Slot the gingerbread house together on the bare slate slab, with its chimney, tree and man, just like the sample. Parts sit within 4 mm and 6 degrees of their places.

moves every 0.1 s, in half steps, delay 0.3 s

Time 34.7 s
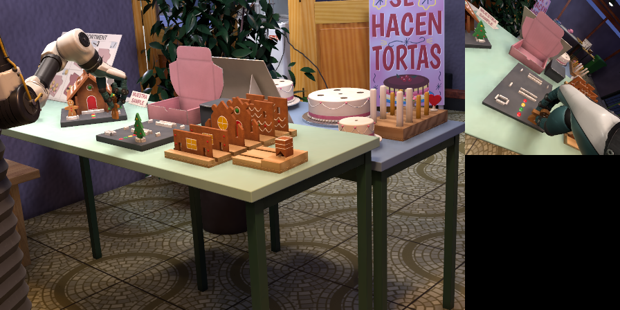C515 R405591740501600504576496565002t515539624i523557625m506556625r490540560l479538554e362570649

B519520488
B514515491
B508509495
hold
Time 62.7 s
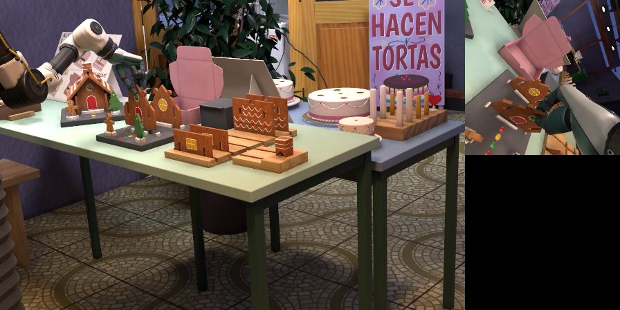C515 R420587762526595481571495570002t515538625i524554626m508555625r490542556l479538554e357566686

R498508500
R498508500
R498508500
R498506500
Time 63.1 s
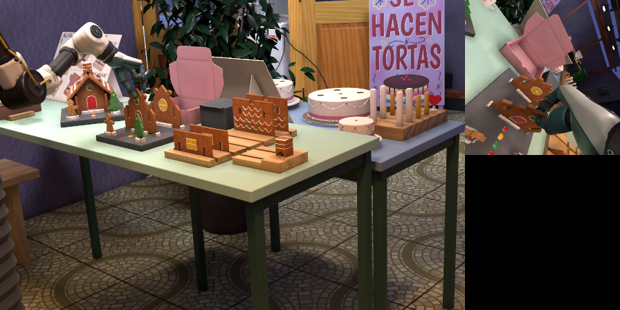C515 R420589762526595481571495570002t515538625i524554626m508555625r490542556l479538554e357566685

hold
R496502500
hold
hold
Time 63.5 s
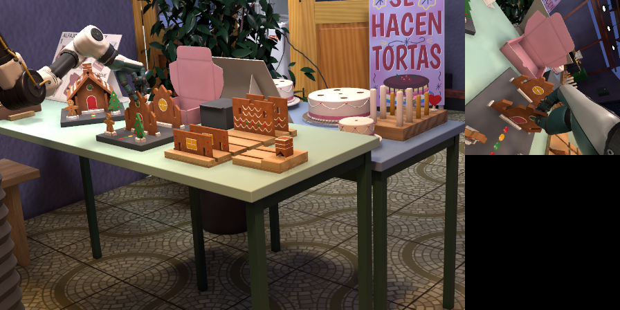C515 R420591762526595481571494570002t514538625i524554626m508555625r490542556l479538554e356566685

R498496500
hold
hold
hold
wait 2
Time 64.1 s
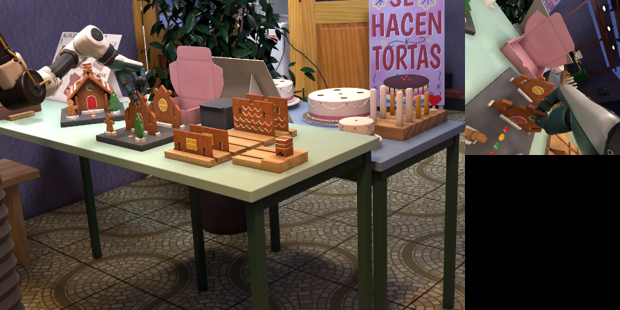C515 R420591762526595481571495570002t515538625i524554626m508555625r490542556l479538554e356566685

R496498500t502515495i498493498m499493497
Rt500501500i500499500m500499500
Rt500498500i500502500m500502500
Rt500496499i500505500m500504499
Rt500492499i500512500m500509499r500499502l500500501
Rt501488499i500515499m499512499r500499504l500500502
Rt501493500i500508499m499508500
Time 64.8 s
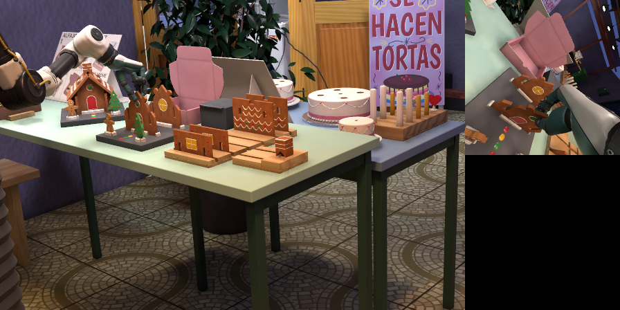C515 R420591762526595481571495570007t514535625i523557627m508557625r490542556l479538554e356566685

Ri500502499r500499506l500500502
hold
Rr500500504l501500502
Ri500499500r500500502
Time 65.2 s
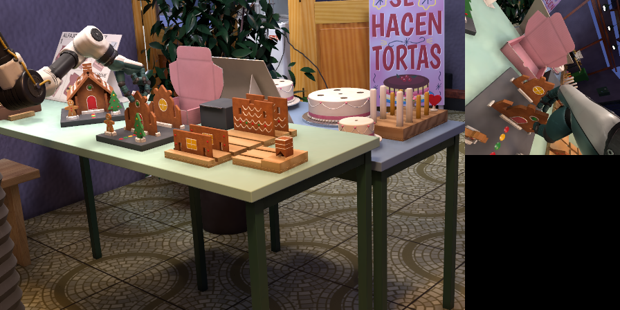C515 R420591762526595481571495570028t515525624i523569626m507568625r490541560l479538556e356566685

Rr500500502l500501501
Rl500501501
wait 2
R492476504t500498500i500503500m499502500
R486454508
R484428510t500498500
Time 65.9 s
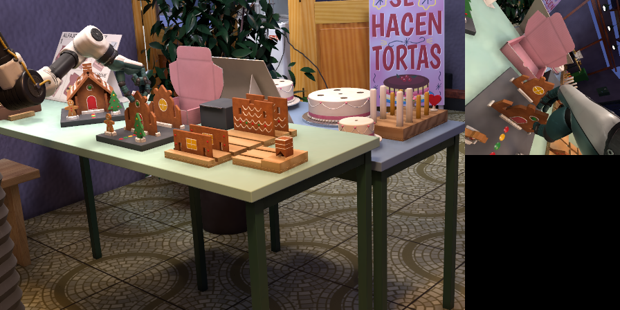C515 R420591762526595481571495570027t515526624i523567626m507568625r491540566l479539559e356566685

R484422508
R488444506
hold
hold
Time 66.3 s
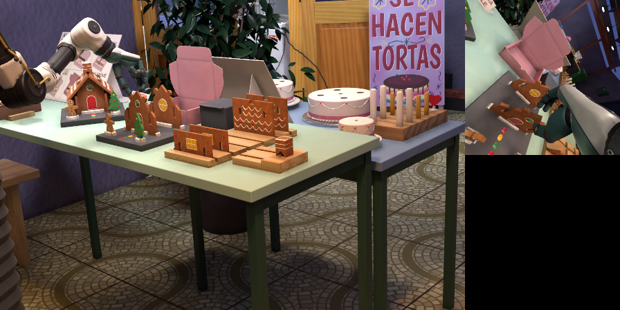C515 R418583764526595481571494570031t515524624i523570626m506570625r491540566l479539559e356566688

hold
hold
hold
B500496500
